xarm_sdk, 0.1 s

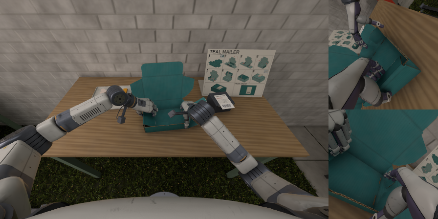R 511 -108 852, 10 1 -100, 99 6 10, 96, tips 15 -15 121, 21 106 124, 4 109 124, -12 109 120, -28 107 100. L 535 96 835, 28 2 -96, -6 100 0, 46, tips 15 -19 124, 20 -81 125, 3 -78 124, -12 -75 122, -28 -78 109. Base. Head 0 50. Camera 127 0 1366, 64 0 -77, 0 -100 0
right.set_servo_cartesian([511.1, -108.3, 851.6, 174.4, 0.0, 93.6])
right.set_gripper_position(850)
right.move_thumb(15.1, -15.3, 121.3)
right.move_index(20.5, 105.6, 124.2)
right.move_middle(3.8, 109.2, 123.8)
right.move_ring(-12.2, 109.5, 120.4)
right.move_little(-28.2, 107.4, 100.2)
left.set_servo_cartesian([534.9, 96.4, 835.3, -179.9, 16.0, -176.6])
left.set_gripper_position(405)
left.move_thumb(14.8, -18.8, 123.9)
left.move_index(20.4, -81.3, 125.0)
left.move_middle(3.1, -77.8, 124.0)
left.move_ring(-12.2, -75.5, 121.7)
left.move_little(-27.6, -77.9, 109.2)
base.move(0.0, 0.0, 0.0)
head.move(0.0, 49.9)

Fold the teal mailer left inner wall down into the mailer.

right.set_servo_cartesian([510.2, -109.3, 851.6, 174.3, 0.0, 93.6])
right.move_thumb(15.0, -15.3, 121.2)
right.move_index(20.6, 109.2, 122.6)
right.move_middle(3.9, 108.8, 124.4)
right.move_ring(-12.2, 109.7, 120.3)
right.move_little(-28.4, 107.1, 100.3)
left.set_servo_cartesian([533.8, 96.5, 835.1, -180.1, 15.9, -176.6])
left.set_gripper_position(382)
left.move_thumb(14.7, -20.8, 123.8)
left.move_index(20.8, -79.6, 125.2)
left.move_middle(3.1, -77.6, 123.9)
left.move_ring(-12.2, -75.3, 121.7)
left.move_little(-27.5, -77.8, 109.1)
base.move(0.0, -0.1, 0.0)
